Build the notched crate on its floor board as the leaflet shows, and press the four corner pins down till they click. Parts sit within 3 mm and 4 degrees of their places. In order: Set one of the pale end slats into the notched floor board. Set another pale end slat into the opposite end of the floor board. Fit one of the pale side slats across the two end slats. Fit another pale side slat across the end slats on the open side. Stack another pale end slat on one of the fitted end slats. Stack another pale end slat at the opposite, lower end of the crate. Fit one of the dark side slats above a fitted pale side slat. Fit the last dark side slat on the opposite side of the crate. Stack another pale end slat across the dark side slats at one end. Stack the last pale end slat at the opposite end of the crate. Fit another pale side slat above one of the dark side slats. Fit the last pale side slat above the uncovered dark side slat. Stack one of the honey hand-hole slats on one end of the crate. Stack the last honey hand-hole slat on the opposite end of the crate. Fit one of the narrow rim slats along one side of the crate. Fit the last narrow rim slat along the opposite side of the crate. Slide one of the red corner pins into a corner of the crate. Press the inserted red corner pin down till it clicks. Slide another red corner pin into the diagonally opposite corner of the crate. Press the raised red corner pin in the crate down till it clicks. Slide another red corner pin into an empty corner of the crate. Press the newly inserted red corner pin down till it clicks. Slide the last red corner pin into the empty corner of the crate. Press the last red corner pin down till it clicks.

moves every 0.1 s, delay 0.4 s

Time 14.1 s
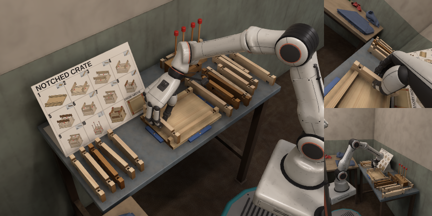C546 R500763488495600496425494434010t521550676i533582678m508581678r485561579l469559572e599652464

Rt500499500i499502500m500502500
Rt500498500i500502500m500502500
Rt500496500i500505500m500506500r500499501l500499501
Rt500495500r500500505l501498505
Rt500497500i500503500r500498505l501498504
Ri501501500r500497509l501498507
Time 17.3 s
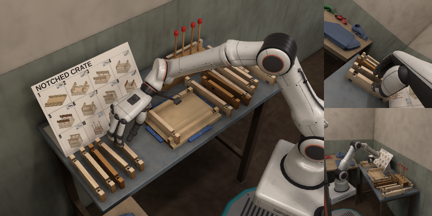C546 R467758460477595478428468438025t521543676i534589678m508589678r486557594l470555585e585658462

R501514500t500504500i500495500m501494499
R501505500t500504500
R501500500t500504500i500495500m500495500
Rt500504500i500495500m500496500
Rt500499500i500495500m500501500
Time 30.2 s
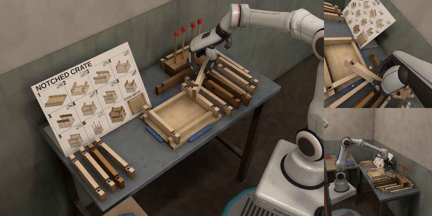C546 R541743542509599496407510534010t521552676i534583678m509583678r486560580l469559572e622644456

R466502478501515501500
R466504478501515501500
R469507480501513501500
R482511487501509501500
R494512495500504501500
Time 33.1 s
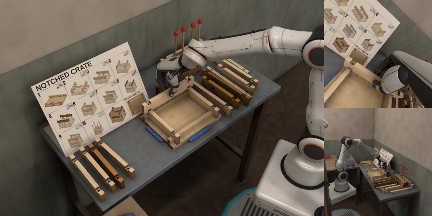C546 R508753521503600498436503577010t521552676i534583678m509583678r486560580l469559572e613645452

R501505500
R501505500
R501504500t502521493i498489496m499488495r500501500
R501502499t501509498i499495499m500495498
Rt500499500i500501500m500501500r500499500
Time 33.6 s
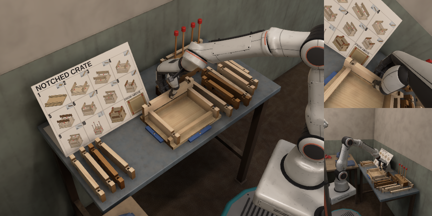C546 R508756521503600498436503577010t521552676i534583678m509583678r486560580l469559572e612645453

Ri500501500m500501500r500499500
R501500500t500499500i500502500m500502500
Rt500498500i500502500m500502500
Ri500502500
hold
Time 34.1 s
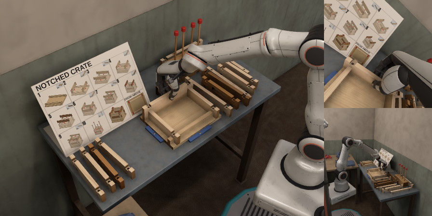C546 R508757521503600498436503577013t521550677i534584678m509584678r486560580l469559572e611645453

Rt500498500m500501500r500500504l500499502
Rr500498505l501497507
Rr500496507l501498505
Rt500499500r500498508l502497505
Rl501498504
Rr499501505
R501489500500501500500l500500503
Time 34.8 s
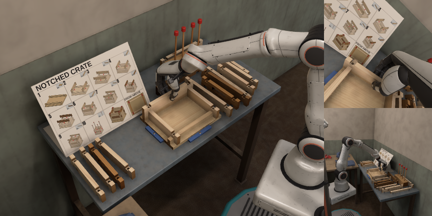C546 R508758521503600498436503577019t521547676i534587678m509587678r486559583l469557575e611645453

R503477501500502500500r500500502
R513470508499509500500l500501502
R527472518498517500500r500500501
R539480528498523499500
R546490533499526499500
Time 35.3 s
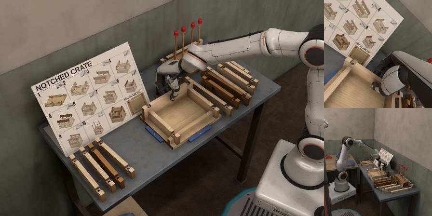C546 R508756521503600498436503577020t521546676i534587678m509587678r486557592l470555582e611645453

R549497535499527498500
R551501535498527498500
R551504535498526499500
R551505536499527498500
R551507536499527498500
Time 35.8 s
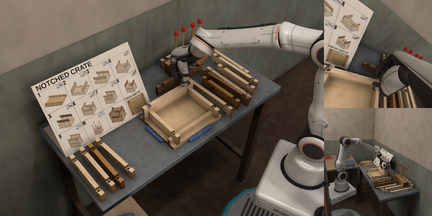C546 R523745532502600495464505593020t521546676i534587678m509587678r486557594l469555584e618643450

R550508535499527499500
R551509535499527499500
R551510535499527499500
R550511535499527499500
R550512534499527499500
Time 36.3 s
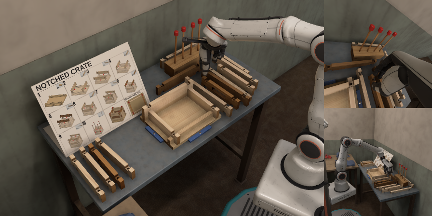C546 R549746551499600491514510599020t521546676i534587678m509587678r486557594l469555584e619644454

R546512531500524499500
R538512525500520499500
R525514516500514499500
R512515507501507499500
R503511502
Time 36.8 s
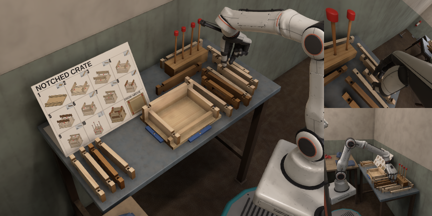C546 R576752569493599489560513579020t521546676i534587678m509587678r486557594l469555584e617647465

hold
hold
hold
hold
hold
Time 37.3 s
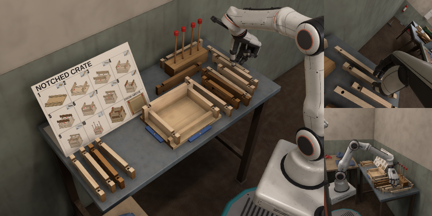C546 R587759577491599491575513565020t521546676i534587678m509587678r486557594l469555584e615650473

hold
R500499499
hold
R500499499
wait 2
R500500499
R500502499
R500504499
R500505499
R500505499
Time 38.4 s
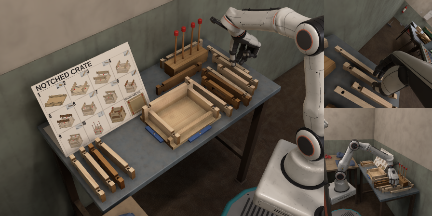C546 R587759577491599492575512565020t521546676i534587678m509587678r486557594l469555584e615650473

R500506499
R500505499
R500505499
R500504499
R501503500
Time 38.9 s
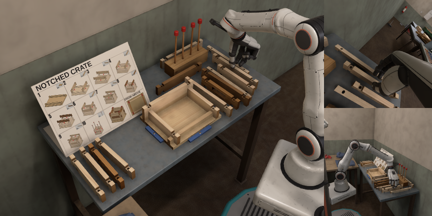C546 R586761577491599492575512565020t521546676i534587678m509587678r486557594l469555584e615650474

R502502501
R501503500
R500504499
R499504498
R499504498
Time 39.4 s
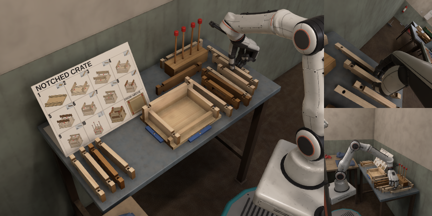C546 R586764577491599491575512565020t521546676i534587678m509587678r486557594l469555584e614651475

R499505498t500502500i500497500m500497500
R499504499t500505500i500495500m500494500
R500502499i500495500
Rt500505500i500494500m500494500
Rt501505498i499498499m500497498
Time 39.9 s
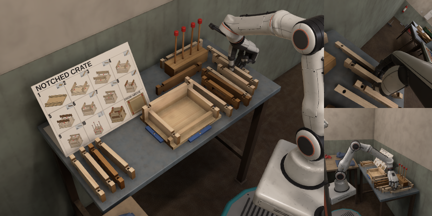C546 R586767577491599491575512565020t521546676i534587678m509587678r486557594l469555584e614651476

Rt502515495i498494497m499494496r500501497l501500497
Rt503525491i498490496m499490494r500500496l501501496
Rt503527490i498487495m499487494r500500496
Rr500500496l501501496
Rt503525491r500500496
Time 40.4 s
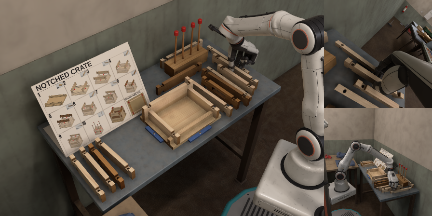C546 R586768577491599492575512565013t521548677i534582678m509582678r486557594l469555584e613651476

Rr500501496l501501497
R500498499r500501496l500501497
R500488499
R500475499r500501496l500501497
R498462495500495500500
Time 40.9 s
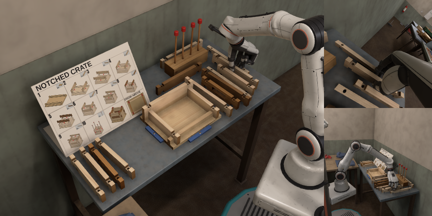C546 R586768577491599491575512565010t521550676i534582678m509582678r486557587l470557578e613651476

R494456489500488500500r499501497l500501497
R486459475500482499500
R478466462501478499500r499502498
R472475454501476500500
R470482451500476500500
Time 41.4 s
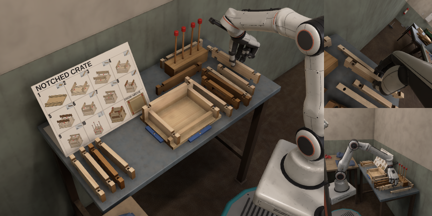C546 R585756576492599491572512569010t521550676i534582678m509582678r486559582l469559574e615649472

R469489450500476500500
R469492448501475500500
R469495449500475500500
R468497448500475501500
R468499448500476501500
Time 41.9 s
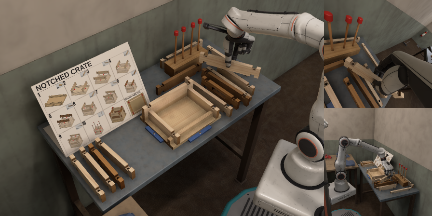C546 R572741554497600491537510592010t521550676i534582678m509582678r485560580l469559572e625643451

R469500449500476501500
R468502448499475501500
R469504449499476502500
R469506449499476502500
R469508449499476502500
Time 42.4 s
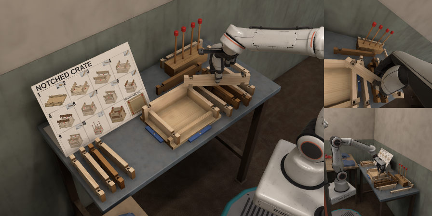C546 R555740526502600494492507599010t521550676i534582678m509582678r485560580l469559572e637642436

R472511455499478502500
R477513464499482502500
R486515477498488502500
R494515489498494501500
R499510498
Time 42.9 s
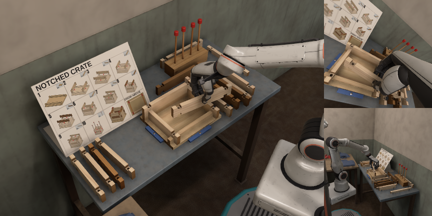C546 R539743499504600497449505586010t521550676i534582678m509582678r485560580l469559572e646643434

R500504500
R500500501499500501500
hold
hold
R501500500
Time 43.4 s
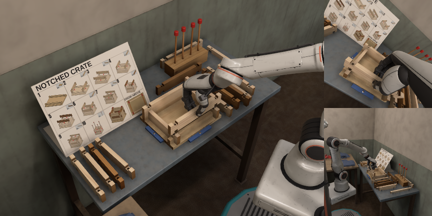C546 R533749490504600497436505577010t521550676i534582678m509582678r485560580l469559572e645643435

hold
R501501500
R500503500
R500504500501500500500
R500505501
R501505501
R501505501
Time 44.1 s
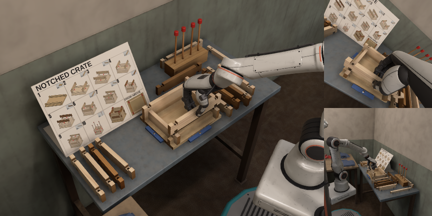C546 R533749491503600496436505576010t521550676i534582678m509582678r485560580l469559572e645643435

R500504500
R500504500
R501504500
R501504500
R500505500
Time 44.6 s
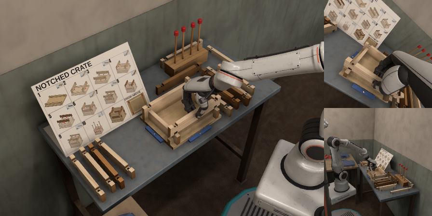C546 R533752491503600497436505577010t521550676i534582678m509582678r485560580l469559572e643643436

R500505500
R501505500
R501504501
R500504501
R500504500t501516495i498491497m499491496
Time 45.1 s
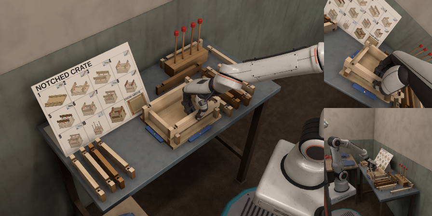C546 R533755491503600497436505576010t521550676i534582678m509582678r485560580l469559572e642642436

Rt500504499i500498499m500498499
R501500500t500499500i500501500m500501500
Rt500499500i500502500m500501500
Rt500498500i500502500m500502500
Rt500498500i500502500m500502500
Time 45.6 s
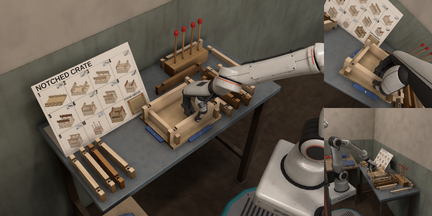C546 R533758491503600497436505577010t521550676i534582678m509582678r485560580l469559572e641642437

Rt500498500i500502500m500503500
Ri500503500m500503500r500499502l500499502
Rr501499505l500498505
Rt501499500r501499505l500498504
Rr501498509l501498507
Ri499500500l500500505
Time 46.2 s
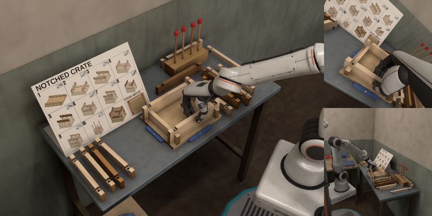C546 R533758491503600497436505577018t521547676i534586678m509586678r485560580l469559572e641642437

Rr499499507l501500504
Rr499500503l501500502
Rr499500502l501500502
Rr500500501l500500502
Rl500499502
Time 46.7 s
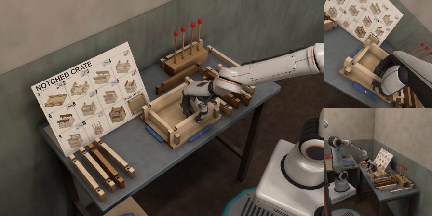C546 R533758491503600497436505577021t522545676i534588678m509588678r487557590l469556580e641642437

R501500501
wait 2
R500488501
R501475501500498500500
R503465504500492501500
R506463506500486501500
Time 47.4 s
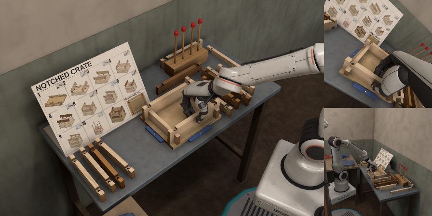C546 R533758491503600497436505577021t522545676i533588678m509588678r486557594l469555584e641642437

R508465511500485500500
R512471516500485500500
R515476520500486500500
R516478521500486500500
R517483523500486500500
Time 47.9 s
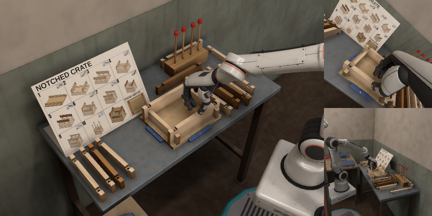C546 R534745492503600497428504569021t522545676i533588678m509588678r486557594l469555584e648643433

R519488526500485500500
R520491527500485500500
R521493530500485500500
R524497533501484499500
R527500536501482499500
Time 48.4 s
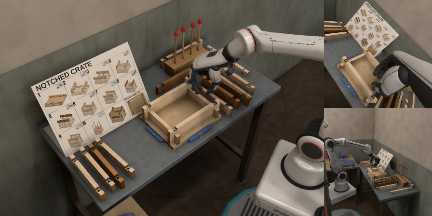C546 R542732503502600498412503547021t522545676i533588678m509588678r486557594l469555584e648644427

R529503539500480500500
R532506543500478500500
R534511546500476499500
R534516545499476499500
R533521544499476499500
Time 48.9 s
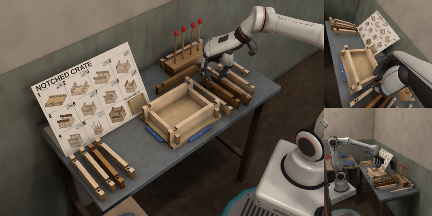C546 R554729519502600499402502519021t522545676i533588678m509588678r486557594l469555584e637642432

R532524543500476498500
R530529541500476498500
R527534537499476499500
R522538529500478499500
R514537518500482498500
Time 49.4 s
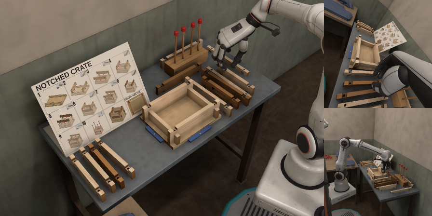C546 R571735543500600499403499475021t522545676i533588678m509588678r486557594l469555584e627644460

R506530508500489498500
R501521502501495498500
R500511499
hold
hold
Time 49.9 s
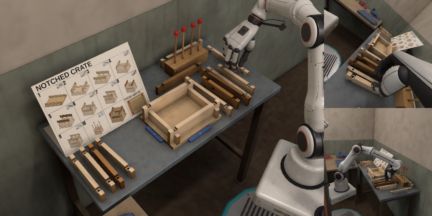C546 R584753561499600498421498439021t522545676i533588678m509588678r486557594l469555584e624657489

hold
hold
hold
R500499498
hold
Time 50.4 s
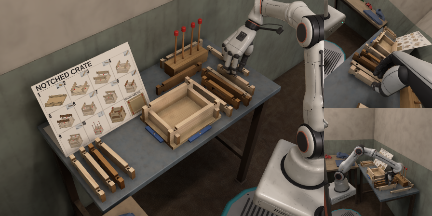C546 R584759562501600499424500435021t522545676i533588678m509588678r486557594l469555584e623659492

R500499498
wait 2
R500507499
R501514499
R501518499
R501516499t500501500i500498500m499497500
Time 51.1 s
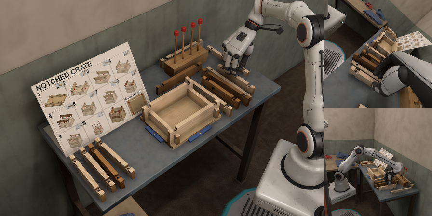C546 R584758561501600499424500435021t522545676i533588678m509588678r486557594l469555584e623659492

R501510498t500503500i500496500m499495500
R500504498i500496500m500495500
R500500499t500503500i500495500m500495500
Rt499503500i500495500m500499499
Rt499498500i500495500m500500499
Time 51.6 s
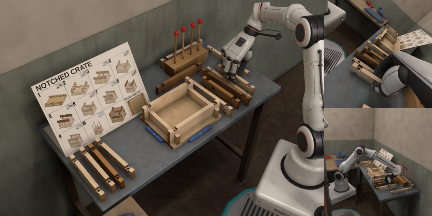C546 R585766561501600499424500435019t522546676i533587678m509586678r486557594l469555584e623660494

Rt500508498i499497499m500495498r500500499l501500499
Rt502519494i498493497m500490497r500500496l501501496
Rt503528490i498490495m499487495
Ri498489495r500500496l501501496
Ri498487495m499487494r500500496l501501497
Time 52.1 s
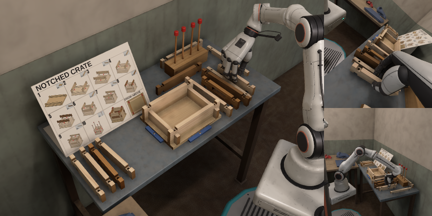C546 R585767561501600499424500435014t521546677i534581679m509583677r486557594l469555584e623660494

R500497499m499486494r500500496l501501497
R500486499r500501496l500501497
R499473498r500501496l500501497
R490465490
R479465480499500500500r499501496l500501497
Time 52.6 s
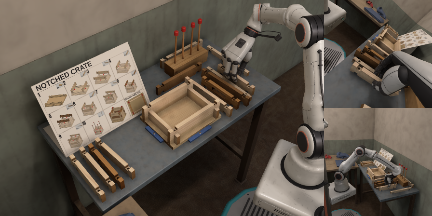C546 R585767561501600499424500435010t522550676i533581678m509581678r486557587l470557578e623660494

R467470470
R459476463
R455480459499499501500i498488496r500502498l500500499
R454482458
R455484459
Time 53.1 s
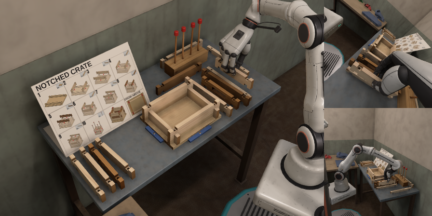C546 R578752555501600499424500435010t522550676i533581678m509581678r486558582l469559574e622656488

R454485459499500502500
R459488464
R467492470
R480501481
R490507491
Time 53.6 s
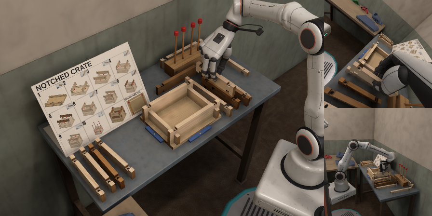C546 R554742534501600498424500435010t522550676i534581678m509581678r486560579l469559572e618649473

R497507498
hold
hold
hold
hold
